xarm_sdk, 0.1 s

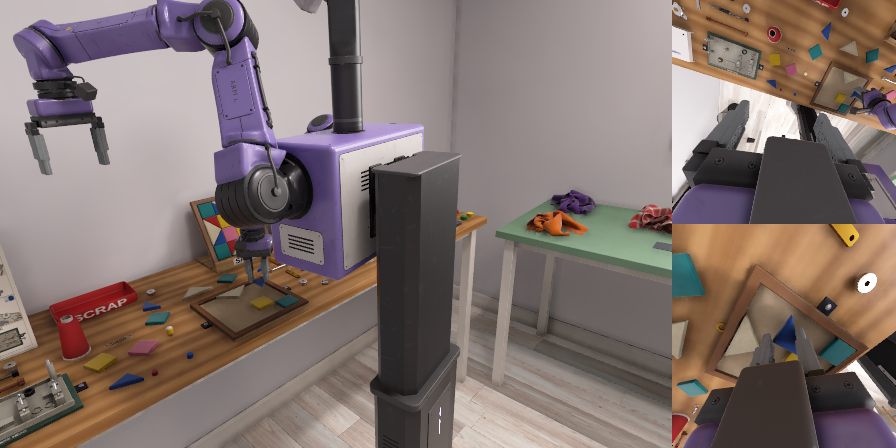R 398 -11 55, 0 -1 -100, -80 -60 1, 33. L 449 363 450, 0 0 -100, 0 -100 0, 94. Base. Camera -447 678 577, 59 -74 -33, -79 -61 -5
right.set_servo_cartesian([398.2, -11.1, 55.3, 179.7, -0.1, -53.3])
right.set_gripper_position(297)
left.set_servo_cartesian([449.4, 363.1, 450.0, -180.0, 0.0, 0.0])
left.set_gripper_position(850)
base.move(0.0, 0.0, 0.0)

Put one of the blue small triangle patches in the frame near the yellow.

right.set_servo_cartesian([399.2, -11.6, 35.1, 180.1, 0.1, -53.8])
right.set_gripper_position(243)
left.set_servo_cartesian([449.7, 362.9, 450.0, -180.0, 0.0, -0.1])
